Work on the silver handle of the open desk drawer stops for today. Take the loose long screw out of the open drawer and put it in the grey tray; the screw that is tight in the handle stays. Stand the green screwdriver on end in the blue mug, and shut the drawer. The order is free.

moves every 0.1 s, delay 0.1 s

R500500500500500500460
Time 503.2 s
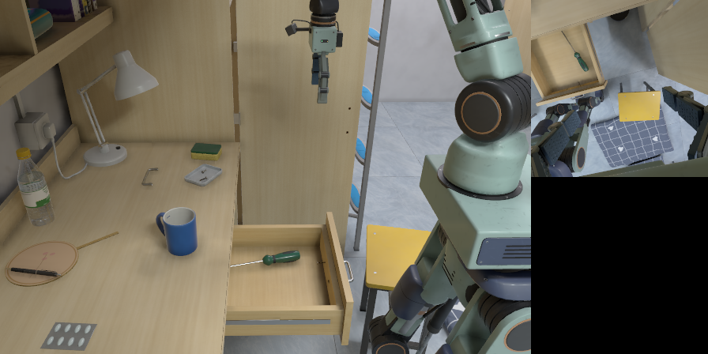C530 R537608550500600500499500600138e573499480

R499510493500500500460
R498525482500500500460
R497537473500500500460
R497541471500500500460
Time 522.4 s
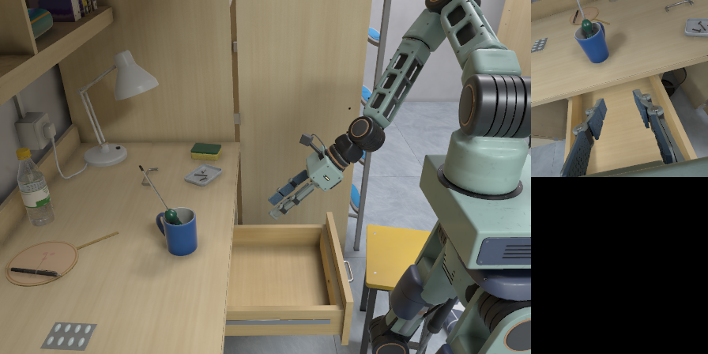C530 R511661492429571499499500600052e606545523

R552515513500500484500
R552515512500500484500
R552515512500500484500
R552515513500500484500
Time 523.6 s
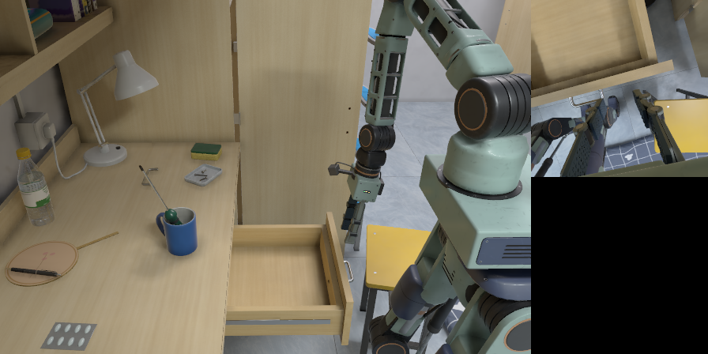C530 R557691504486599499499501600052e578533515

R477507500
R476501499
R474500500
R479500500
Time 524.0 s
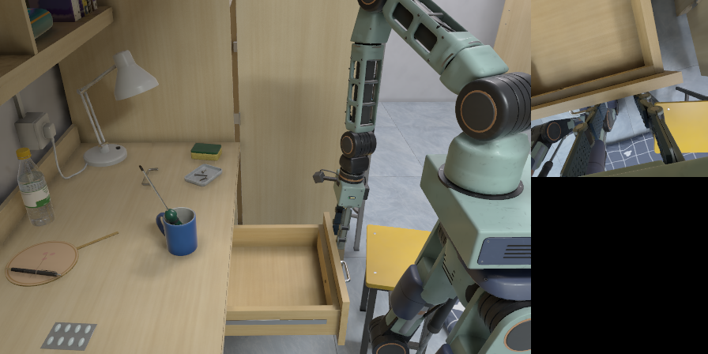C530 R550694504491600499499500600052e563537511

hold
hold
R475501500500500505500
R455501500500500509500
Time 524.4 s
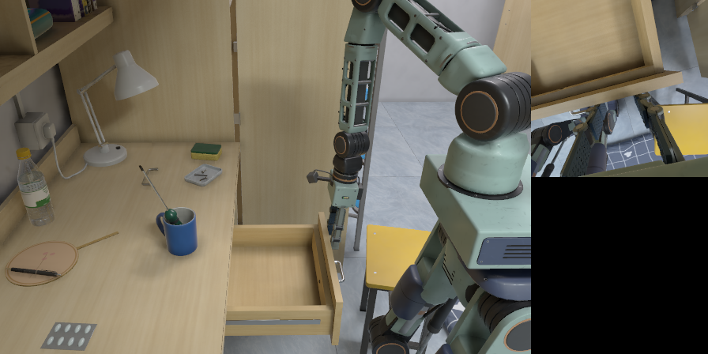C530 R547694504491600499499501600052e560536509

R443501501501500511500
R443501501501500511500e501511506
R441501501501500511500e501514507
R442501501501500511500e499515506
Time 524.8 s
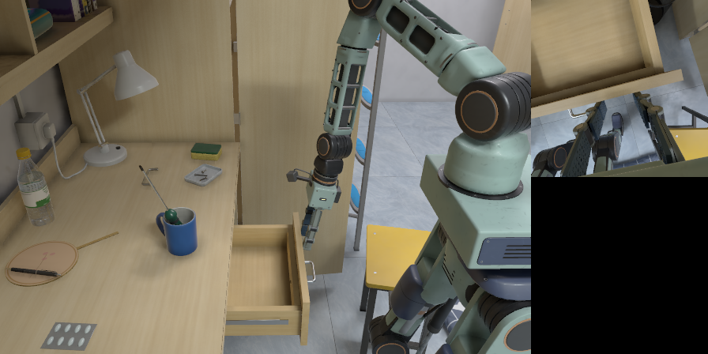C530 R526695504479598499499501600052e559539510

R441501501501500511500
R442501501501500512500
R442501501501500512500
R444500500500500511500
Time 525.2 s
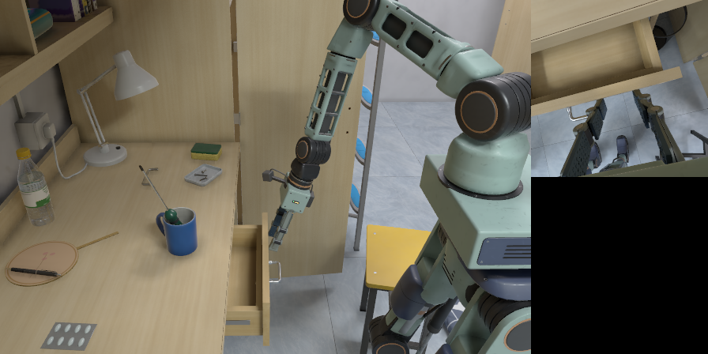C530 R505695503465594499499501600052e557545511

R451500500501500509500
R462499500501500506500
R470499501500500505500
R474499501
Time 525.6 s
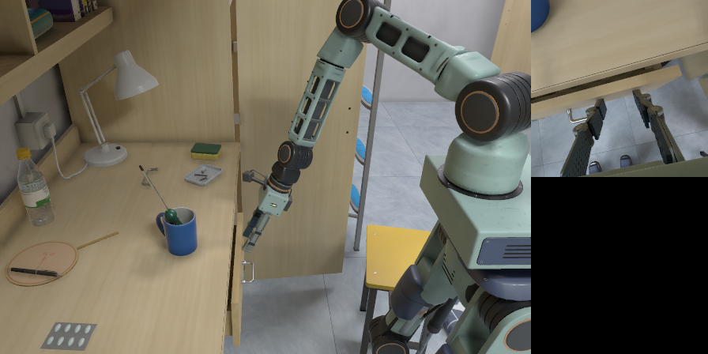C530 R489696503458591499499500600052e554551511

R481499501
R486499500
R489499501
R490499501
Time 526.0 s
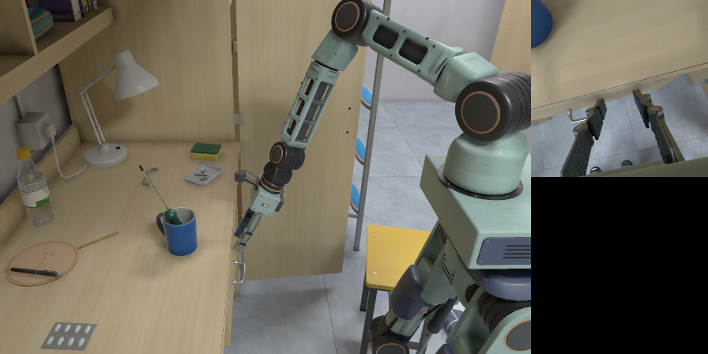C530 R484696503456590499499501600052e551553510

R490499501
R488498500
hold
R488499501501500503500
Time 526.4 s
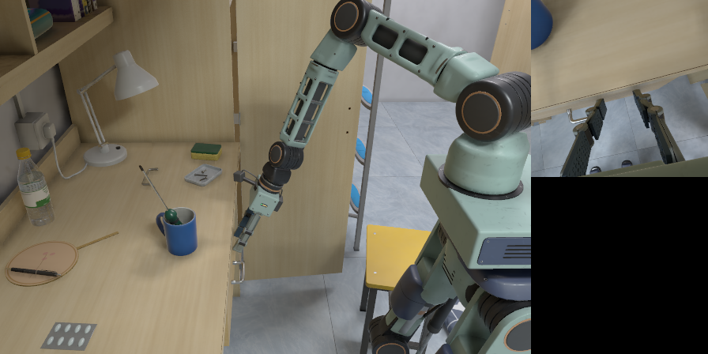C530 R483696503457590499499501600052e550553509

hold
hold
R501493501501500503528
R513485501
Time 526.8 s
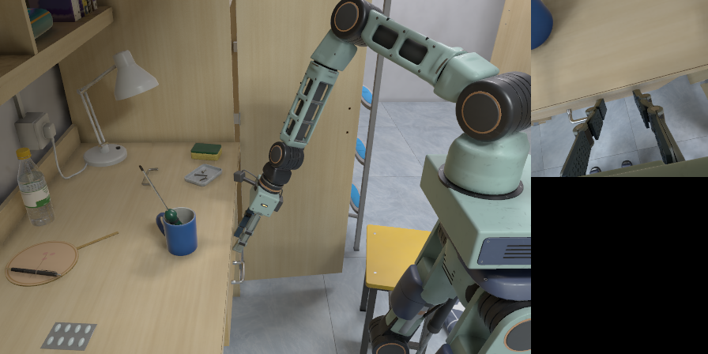C530 R483696503457590499499501600052e550553509

R522473500
R522464500
R518458501
R514457500
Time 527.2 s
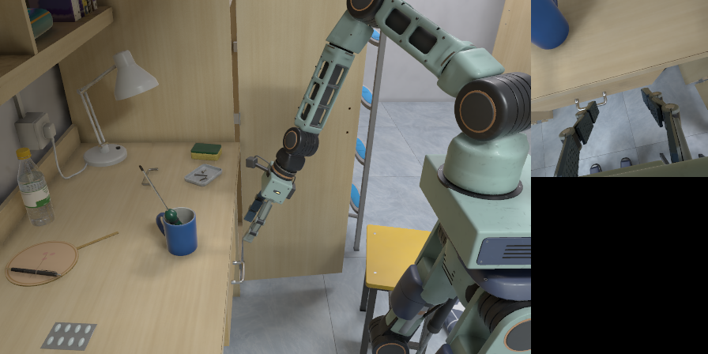C530 R491683503454589500499500600080e559543511

R510463500
R507472500
R504485500
R501495500
